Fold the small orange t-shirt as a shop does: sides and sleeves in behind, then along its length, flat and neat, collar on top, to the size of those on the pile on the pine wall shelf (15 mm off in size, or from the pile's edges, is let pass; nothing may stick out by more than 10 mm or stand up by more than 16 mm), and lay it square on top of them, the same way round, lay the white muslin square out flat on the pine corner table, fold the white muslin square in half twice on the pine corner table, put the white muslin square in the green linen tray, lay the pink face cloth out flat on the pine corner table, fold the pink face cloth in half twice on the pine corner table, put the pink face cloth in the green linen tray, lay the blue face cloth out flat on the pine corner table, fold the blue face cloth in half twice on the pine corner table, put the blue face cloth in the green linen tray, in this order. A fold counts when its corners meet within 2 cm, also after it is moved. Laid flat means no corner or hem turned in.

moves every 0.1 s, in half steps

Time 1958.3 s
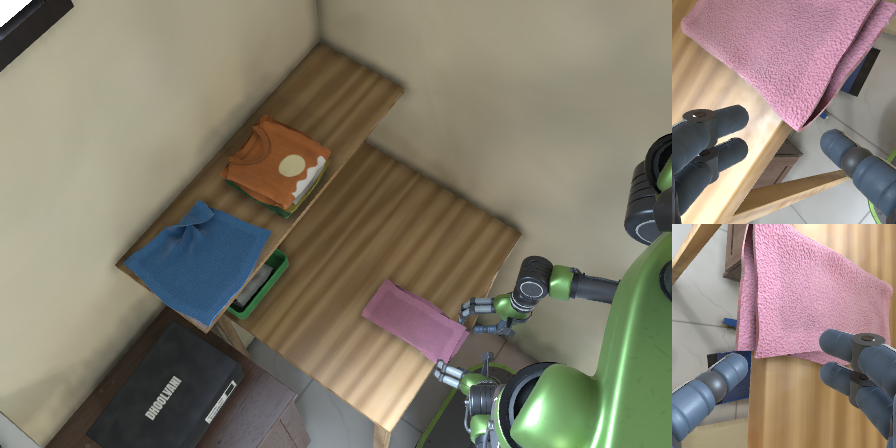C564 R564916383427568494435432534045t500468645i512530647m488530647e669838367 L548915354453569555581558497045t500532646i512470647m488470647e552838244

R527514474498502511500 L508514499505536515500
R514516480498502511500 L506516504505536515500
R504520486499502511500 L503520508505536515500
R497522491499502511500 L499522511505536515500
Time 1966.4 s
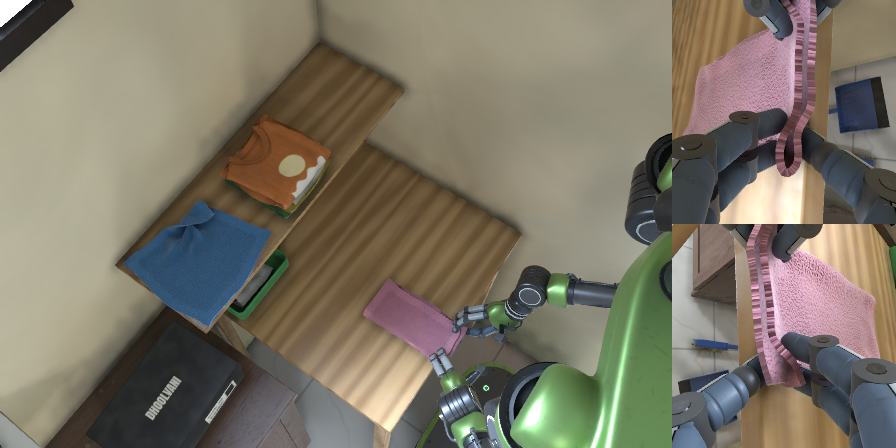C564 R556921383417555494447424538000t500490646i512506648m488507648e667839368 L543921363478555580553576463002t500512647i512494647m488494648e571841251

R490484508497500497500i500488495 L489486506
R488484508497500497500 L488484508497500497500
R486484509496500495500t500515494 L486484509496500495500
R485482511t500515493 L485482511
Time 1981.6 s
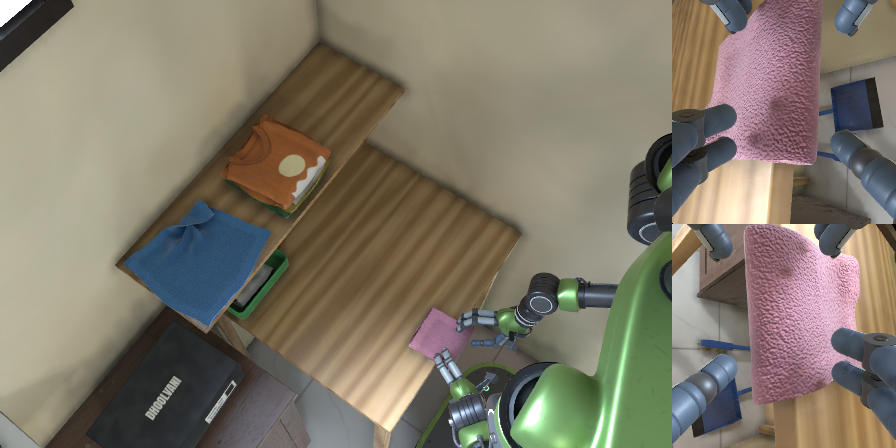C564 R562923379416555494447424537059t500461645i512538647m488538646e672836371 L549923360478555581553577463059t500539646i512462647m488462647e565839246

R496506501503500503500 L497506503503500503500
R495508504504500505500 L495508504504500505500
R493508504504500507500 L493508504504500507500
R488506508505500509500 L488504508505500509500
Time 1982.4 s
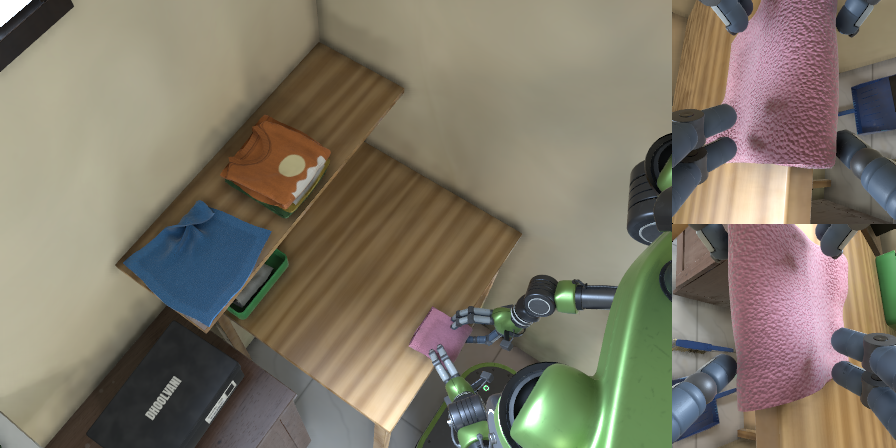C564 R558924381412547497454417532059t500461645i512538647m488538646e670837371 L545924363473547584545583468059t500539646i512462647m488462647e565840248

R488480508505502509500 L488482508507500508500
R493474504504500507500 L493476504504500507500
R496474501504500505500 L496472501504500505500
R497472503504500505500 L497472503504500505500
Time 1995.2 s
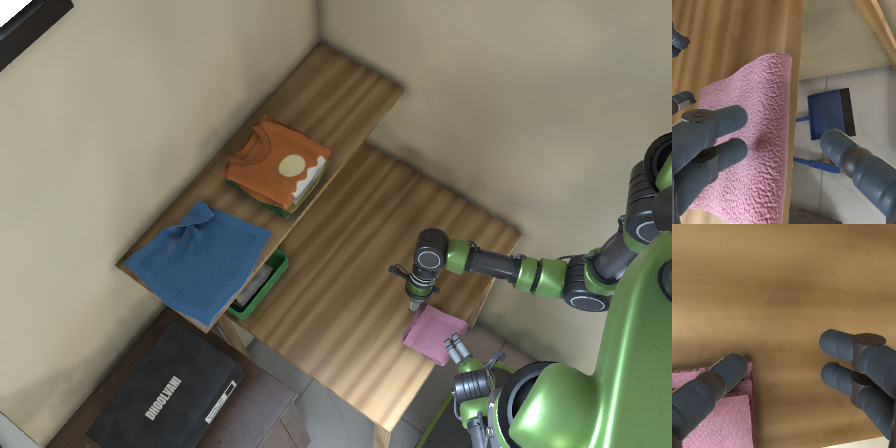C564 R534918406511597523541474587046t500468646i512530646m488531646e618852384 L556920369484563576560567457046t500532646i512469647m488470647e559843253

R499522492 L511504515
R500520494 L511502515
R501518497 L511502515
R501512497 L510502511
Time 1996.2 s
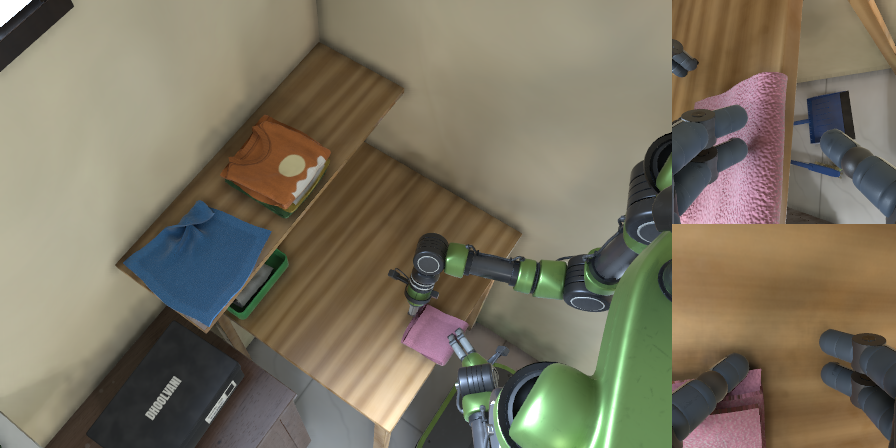C564 R534921405511597523541475587045t500469645i512530646m488531646e617852384 L558921372484563576560567457046t500532646i512469647m488470647e557845256

L500508500
L500512500
L500514500
L500516500
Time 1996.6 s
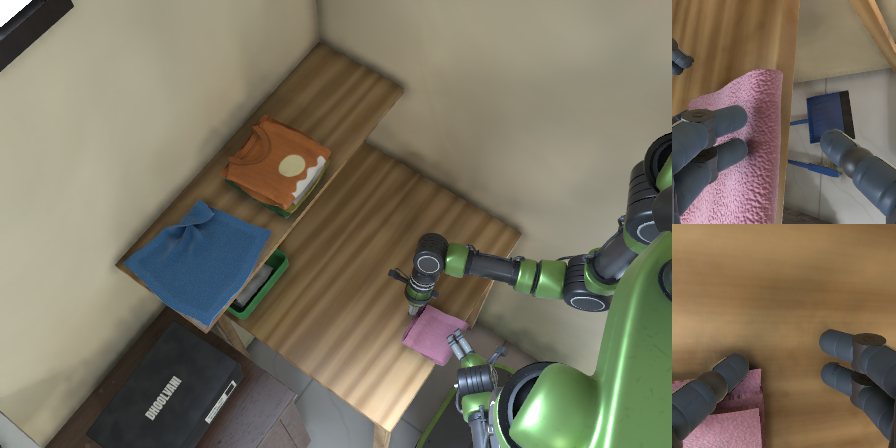C564 R534921405511597523541475587045t500469645i512530646m488531646e617852384 L558923372484563576560567457046t500532646i512469647m488470647e557845257

L498516501
L497512503
L495506504
Rt500499500 L494502506
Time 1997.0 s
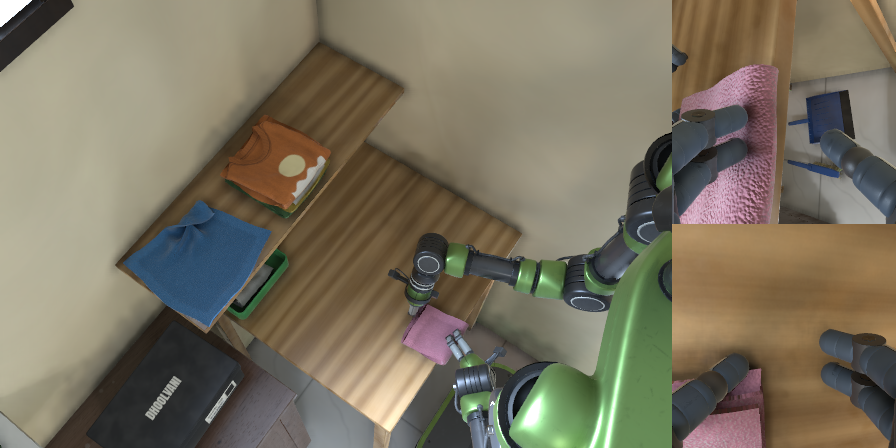C564 R534921405511597523541475587045t500469645i512530646m488531646e617852384 L557924372484563576560567457046t500532646i512469647m488469647e558845258

L492500507
L490500508
L490500508
L492500507
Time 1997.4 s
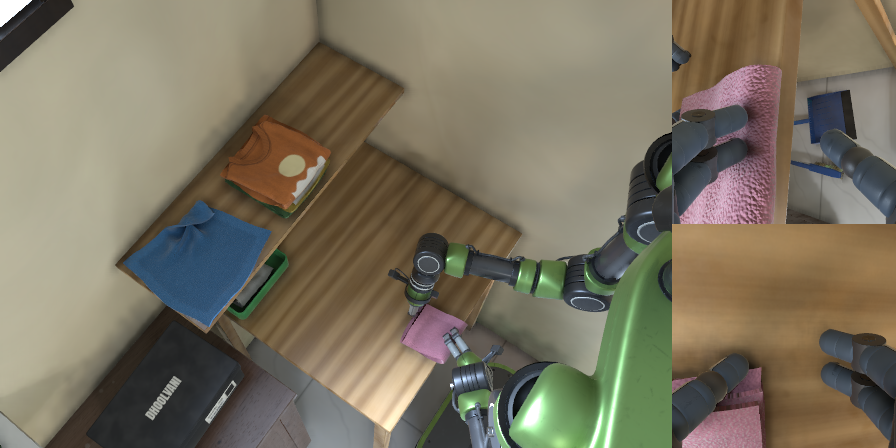C564 R534921405511597523541475587045t500469645i512530646m488531646e617852384 L556924374484563576560567457046t500532646i512469647m488469647e559846259

L492500507
Rt500498500 L495494504501500502500
L496488501503500503500
L500482500
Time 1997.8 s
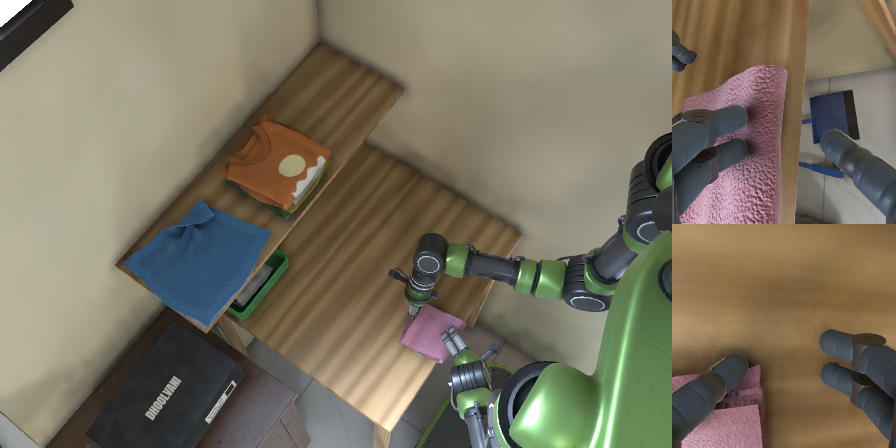C564 R534921405511597523541475587045t500468645i512530646m488531646e617852384 L555924374483562576560568457045t500532646i512469647m488470647e559846259

R502502499 L500482500504500505500
Rt500499501
L502490499
L502496499
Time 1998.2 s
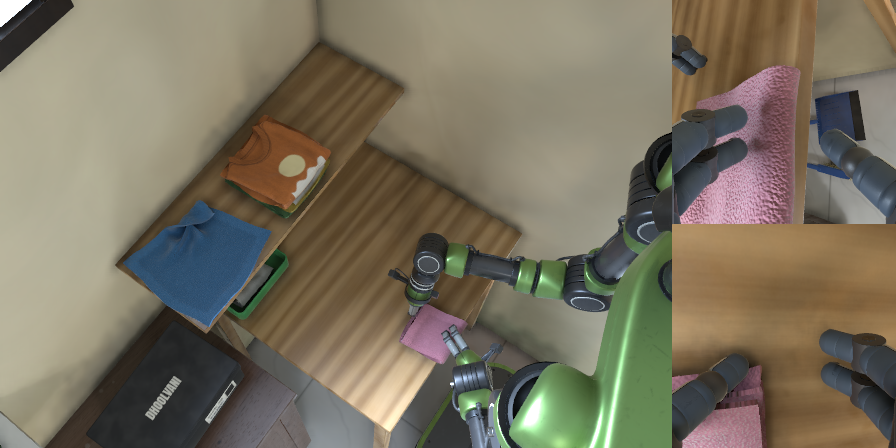C564 R534921405511597523541475587045t500469645i512530646m488531646e617852384 L555921374482561577559570458045t500532646i512469647m488470647e559845258

Rt500498501
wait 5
L502498499
Rt500497500
hold
L502500499
hold
hold
L510498499499500498500
L518498496499500496500
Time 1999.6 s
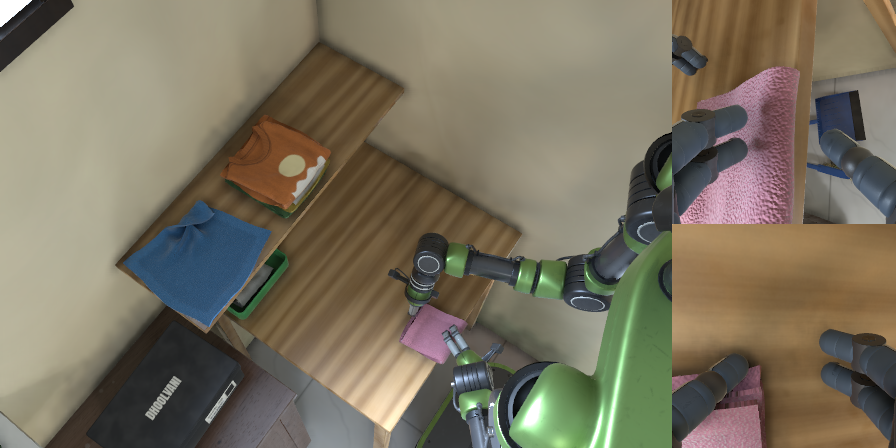C564 R534921405510597523541475587045t500468645i512530646m488531646e617852384 L555921374482561577559569458045t500532646i512469647m488470647e559845258

L524498496496500495500
Rt500497501 L524498496
L518502496497500497500
L510508499
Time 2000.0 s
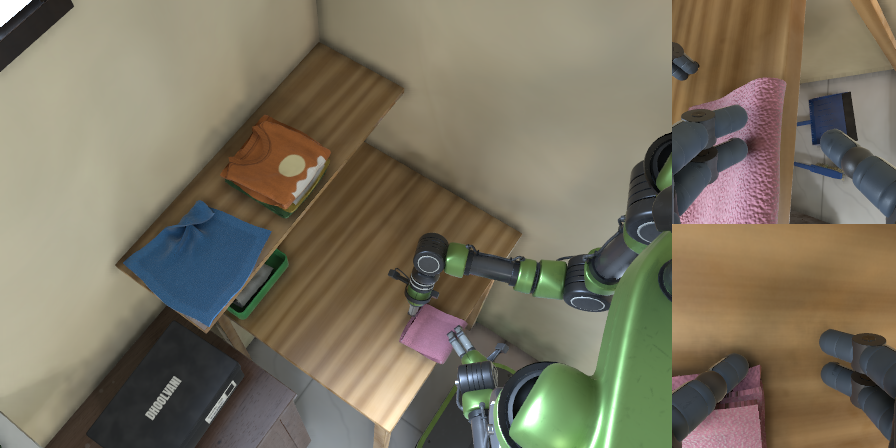C564 R534921405510597523541475587045t500469645i512530646m488531646e617852384 L558921374484563576560567457045t500532646i512469647m488470647e557845258

L504514501
L503516501
L500516500
L498514501
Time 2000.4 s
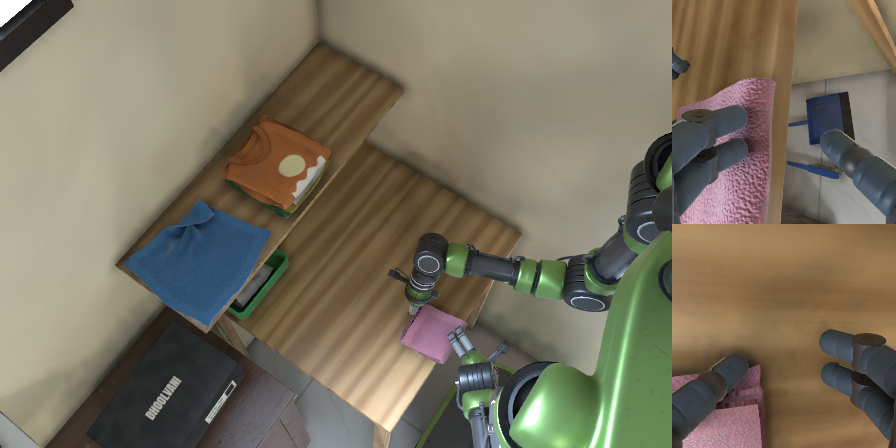C564 R534921405510597523541475587045t500468645i512530646m488531646e617852384 L559924374484563576560567457046t500532646i512469647m488470647e557846259

L497510503
L495506504
L493502504
L491502505
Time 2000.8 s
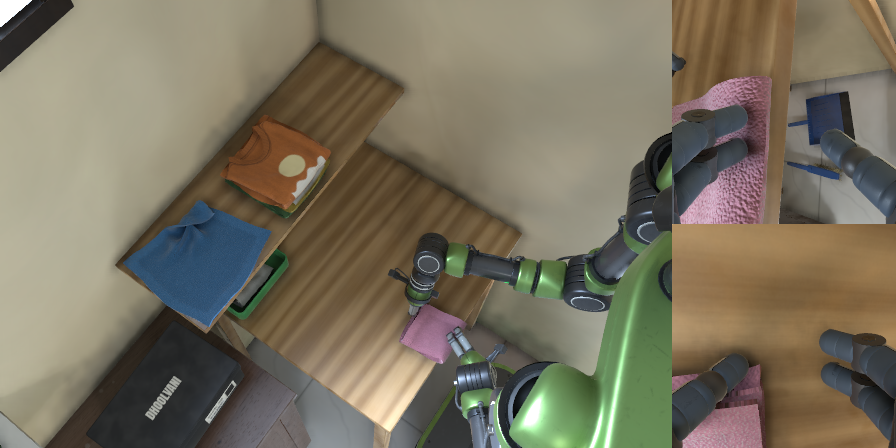C564 R534921405510597523541475587045t500468645i512530646m488531646e617852384 L558925374484563576560567457046t500532646i512469647m488469647e557846259

L492500507
L492500507
L492500507
L491498505
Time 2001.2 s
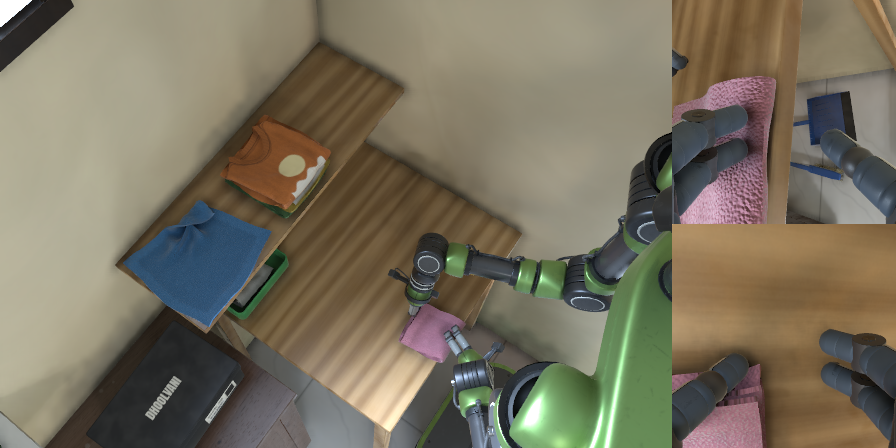C564 R534921405510597523541475587045t500468645i512530646m488531646e617852384 L557925375484563576560567457046t500532646i512469647m488470647e558846260

L495492504501500502500
L497486503503500503500
L501480502504500505500
L500480500504500505500
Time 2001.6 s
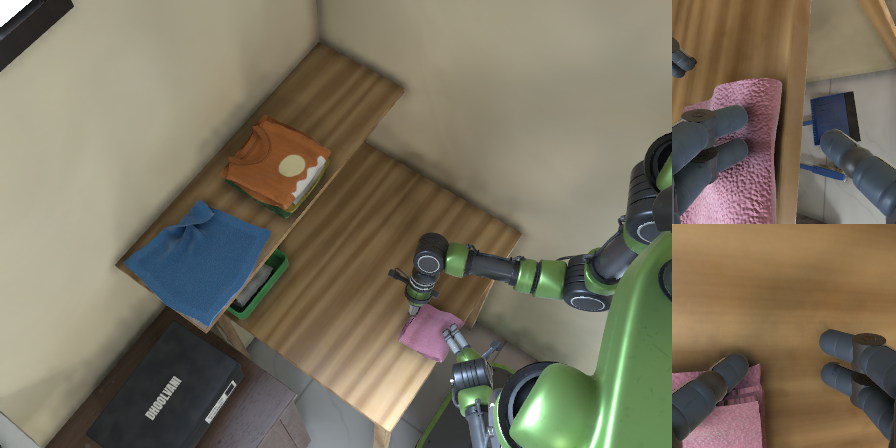C564 R534921405510597523541475587045t500468645i512530646m488531646e617852384 L556924376484562576560568457045t500532646i512469647m488470647e558846260

L502484499
hold
hold
hold
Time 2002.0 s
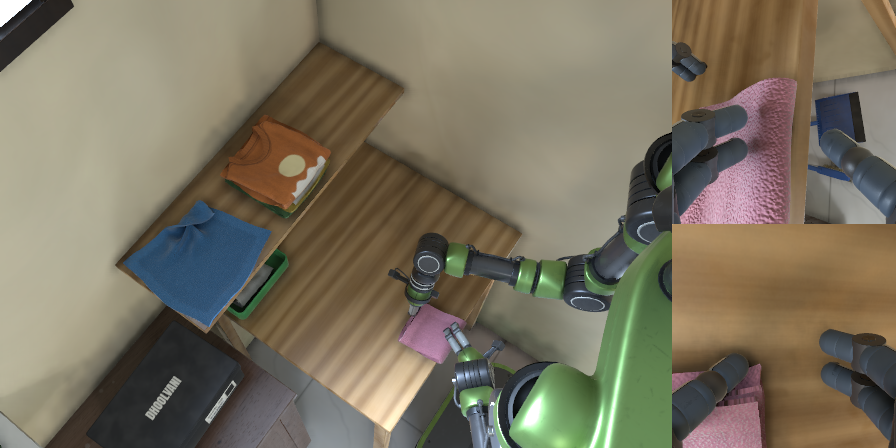C564 R534921405510597523541475587045t500468645i512530646m488531646e617852384 L556921376482561577559570458045t500532646i512469647m488470647e558846259

hold
R499490503 L492494475499500498500
R497478503 L484490453499500496500
R495462504 L476486434497500497500
R496454501500498500500t500501499 L474484429497498497500
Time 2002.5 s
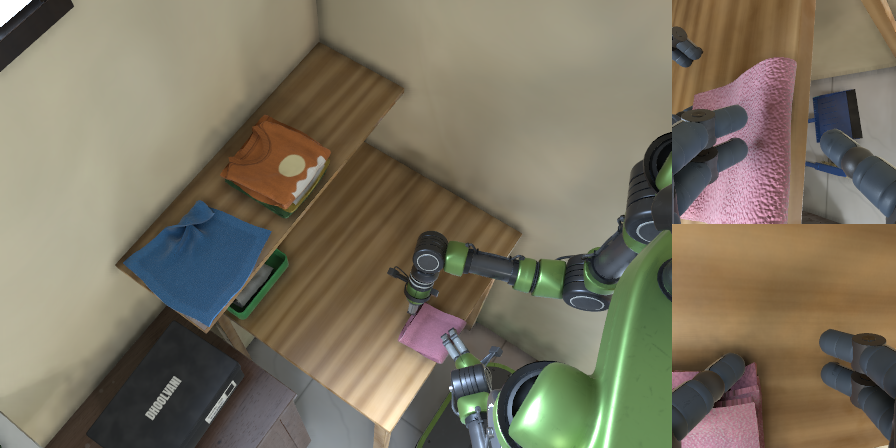C564 R533919405511597523541475587048t500466646i512530646m488531646e617852384 L554920371483562577560568458045t500532646i512469647m488470647e561844255

R499462492498490501500t500502499 L469486428496498499500
R504478482494480500500 L468488431496496499500
R506492473491474499500 L465492434494494502500
R507498470489470499500t500501500 L464494436493494504500
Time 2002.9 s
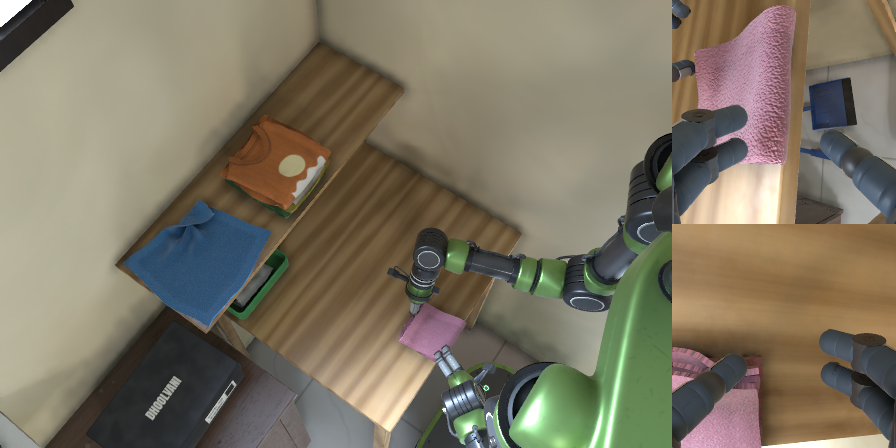C564 R533915403509597522534477591046t500468645i512530646m488531646e617852384 L548918359483564575561567457045t500532646i512469647m488470647e570840248

R506500468489470499500 L465496442494492506500
R506500468490468501500 L467496446494492506500
R506502468490468501500 L471498453496492506500
R505502466488468502500 L474500460496494506500
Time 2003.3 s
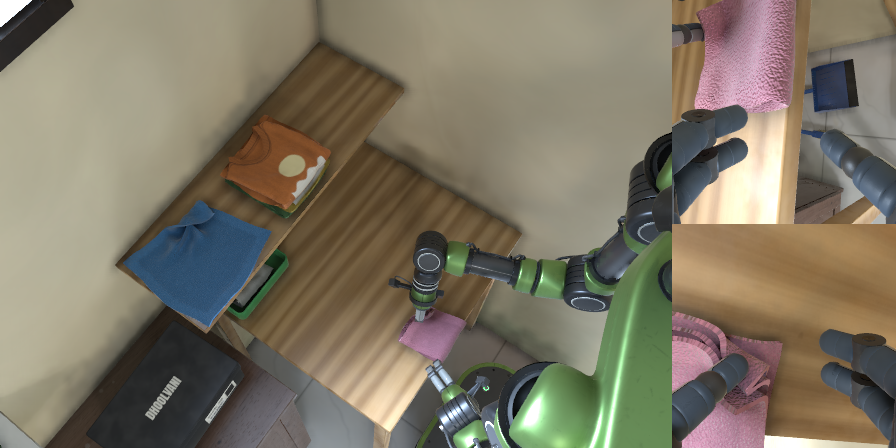C564 R534915398505598518518482597045t500469645i512530646m488531646e617852384 L543918351478566572560567457045t500532646i512469647m488470647e580837247

R505502466487468500500 L479502469498494505500
R506502468487468500500 L481504475498496507500
R506500468489468499500 L484504478498496507500
R506500468489468499500 L485504480498496507500
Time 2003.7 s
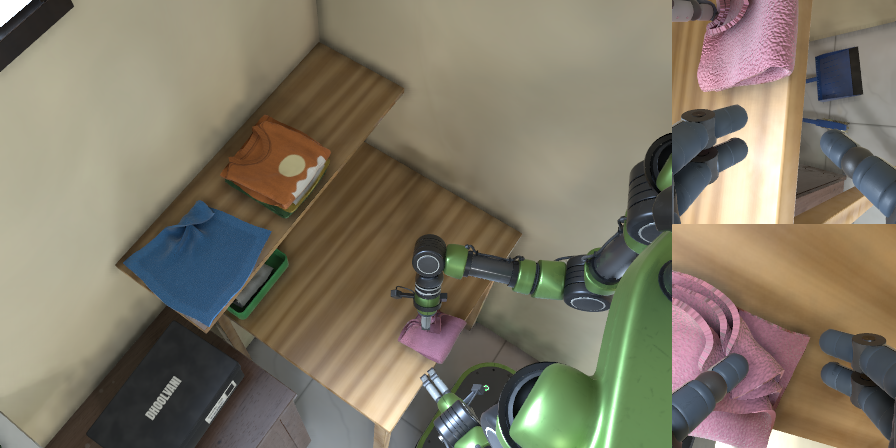C564 R534915393502599512501488599045t500469645i512530646m488531646e617852384 L539918346474566571559569458045t500532646i512469647m488470647e586835248

R506500468489468499500
R506502468487468500500 L495502491
R506502468488468502500
R505502466488468502500
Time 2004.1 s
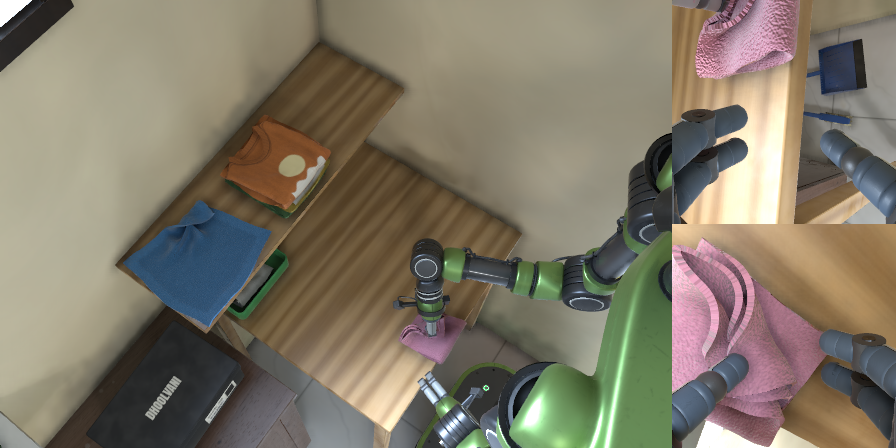C564 R535915388501600506484494598045t500469645i512530646m488531646e616852384 L538919344472566570559569458045t500532646i512469647m488470647e588835248

R506502468490470501500
R505502471489470499500
R503510478
R502518487496488499500
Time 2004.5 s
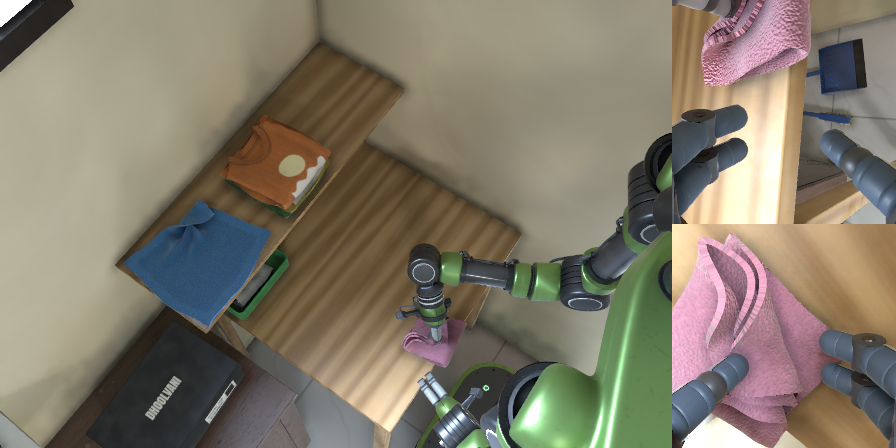C564 R536916383500600501468499595045t500469645i512530646m488531646e615852385 L538919344472566570558569458045t500532646i512469647m488470647e588835248

R502526493
R503526497
R502522499t500499501
R503518501t500498501
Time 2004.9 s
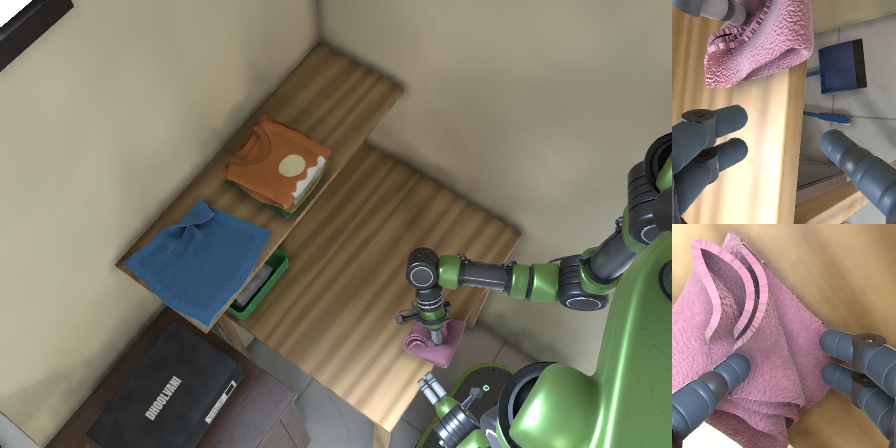C564 R536919382500600500466500594044t500470645i512530646m488531646e614852385 L538919344472566570558569458045t500532646i512469647m488470647e588835248

R503514501
Rt500497501
hold
Rt500496501
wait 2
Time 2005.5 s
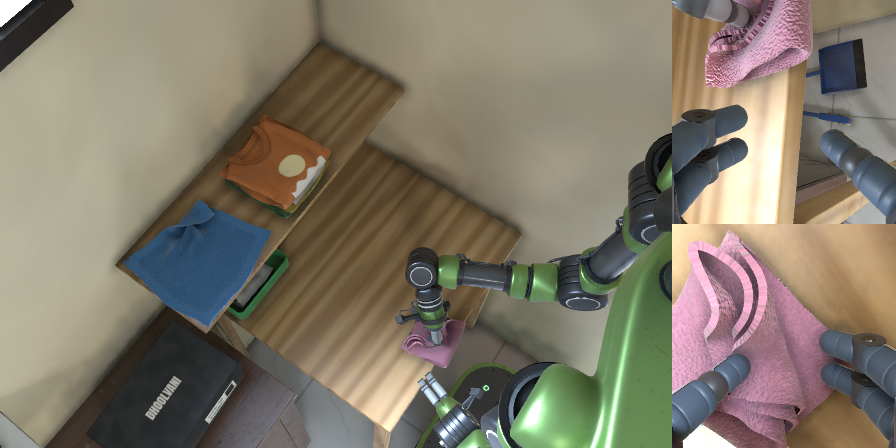C564 R536920382500600499466501594044t500470645i512530646m488531646e614852385 L538919344472566570558570458045t500532646i512469647m488470647e588835248

R501500504510502503500t500496501
R501492508516506505500
R499486511523508507500t500496501
R499482515526510508500t500497501
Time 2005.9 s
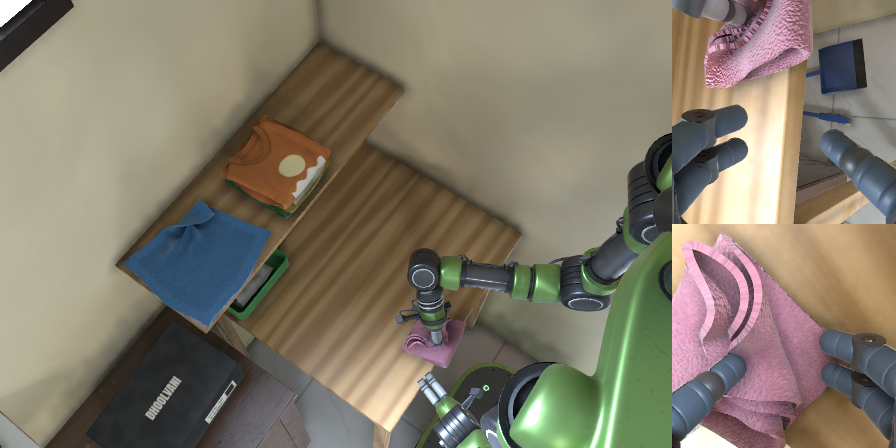C564 R536919383498600505468495595047t500466646i512530646m488531646e615852384 L538919344472566570558570458045t500532646i512469647m488470647e588835248

R497480522524512509500t500499501
R497480528523512507500
R497480535521512506500t500502500
R496482537518512504500t500503500
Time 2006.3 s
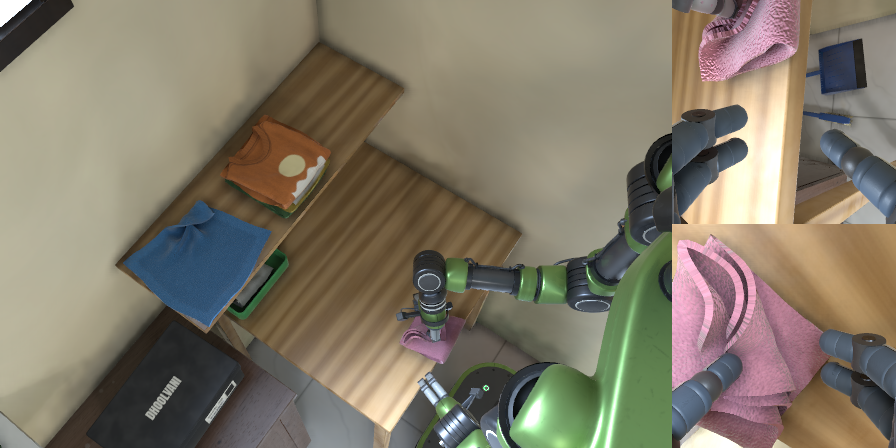C564 R535916387495598517474482595049t500465646i512530646m488531646e618852384 L538919344472566570558569458045t500532646i512469647m488470647e588835248

R495488540514512504500t500503500
R493492542512510504500t500503500
R494496544510510503500
R494500544507510502500t500501499
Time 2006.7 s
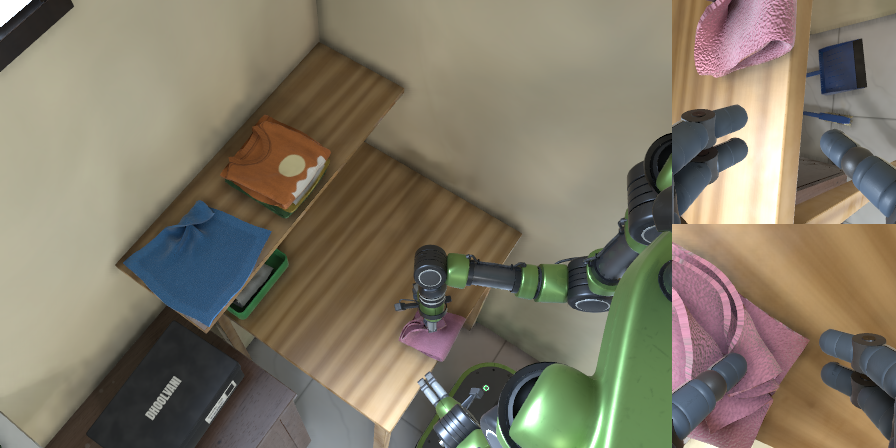C564 R534914394495597524480475595046t500468646i512530646m488531646e618852384 L538919344472566570558569458045t500532646i512469647m488470647e588835248

R492502545506508500500t500501499
R493502547504508501500
R492498545504506501500
R492496545504506501500
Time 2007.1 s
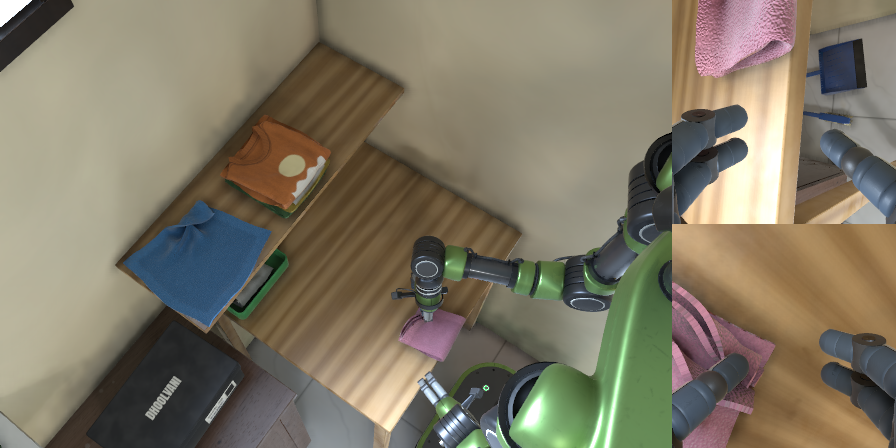C564 R533914401496596527485473595045t500469645i512530646m488531646e616852384 L538919344472566570559569458045t500532646i512469647m488470647e588835248

R490494544504506501500
R490492546504506501500
R490490544504504501500
R490488539506504500500
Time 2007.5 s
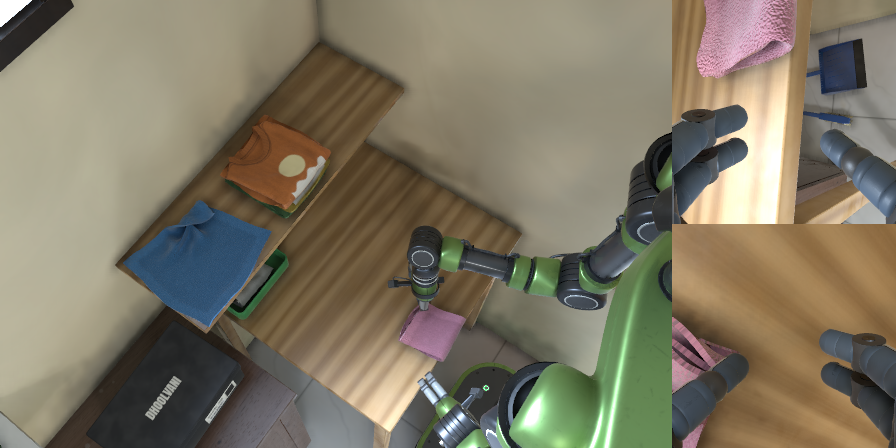C564 R531913408496596529488471595045t500469645i512530646m488531646e614852385 L538919344472566570558569458045t500532646i512469647m488470647e588835248

R492482532507502502500
R496476525507502502500
R498472518
R500470513506500500500
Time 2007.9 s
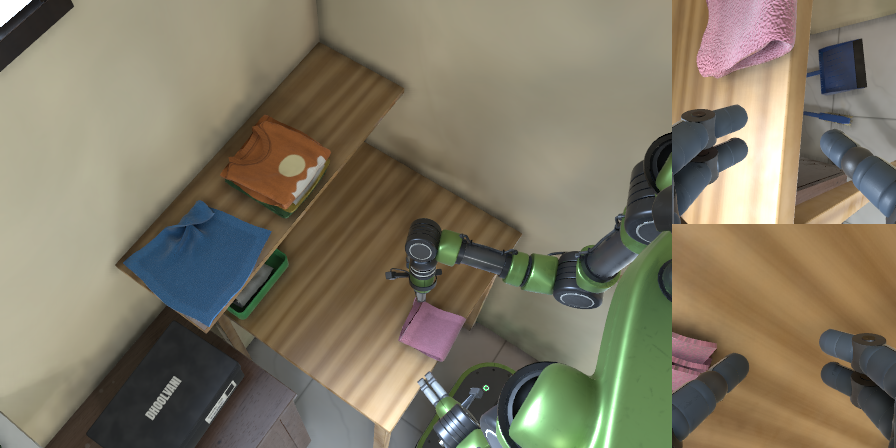C564 R530910413496595532489468594045t500469645i512530646m488531646e612852386 L538919344472566570559569458045t500532646i512469647m488470647e588835248

R501478508504500501500
hold
hold
hold
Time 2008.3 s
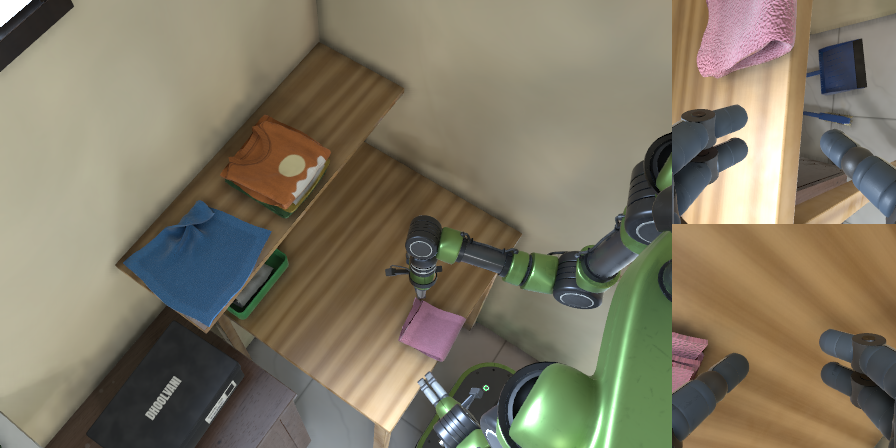C564 R530907414496594534489466593045t500469645i512530646m488531646e612852386 L538919344472566570559569458045t500532646i512469647m488470647e588835248

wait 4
R502498499
hold
hold
hold
R499502498498510501500 L512498511502502499500
R498506494498518501500 L523498524504504499500
R497508492496526499500 L532498533506504498500
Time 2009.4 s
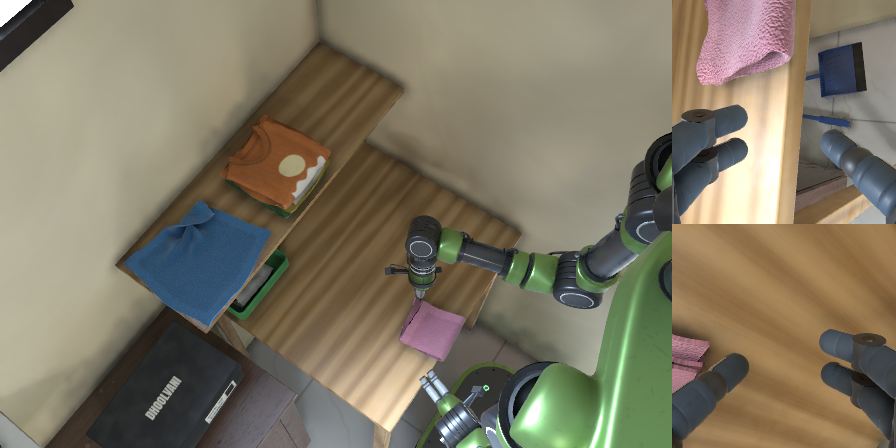C564 R530908413498594533494467594045t500469645i512530646m488531646e612852386 L540919346473565571558570458045t500532646i512469647m488470647e586835247

R497510491496530499500 L534498537506506498500
R496510493494530500500 L536498538506506498500
R497510492494530502500 L537498540506506498500
R497510492494530502500 L536498543506506498500
